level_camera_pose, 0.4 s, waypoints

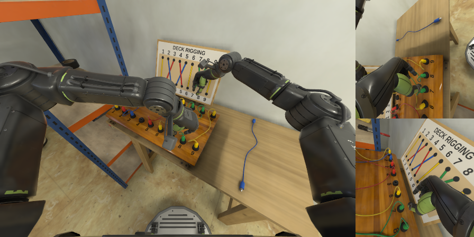R 98 356 552, -25 97 -4, -35 -5 93, 15, tips 16 26 124, 15 68 125, 6 43 74, -10 40 66, -22 39 59. L 12 363 277, -26 93 27, -96 -22 -18, 15, tips 15 -25 124, 15 -68 126, 6 -44 74, -10 -40 66, -22 -39 59. Base. Head 0 46. Camera 521, 0 72 69, 100 0 0
R524589388475597496465495593015t500500500i500500500m500500500r500500500l500500500 L503591319474593527404478482015t500500500i500500500m500500500r500500500l500500500 B500500500 E500500

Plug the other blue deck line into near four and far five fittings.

R545595384502599516435489575015t501500499 L520596309480597491402480503015m500500499r500500499
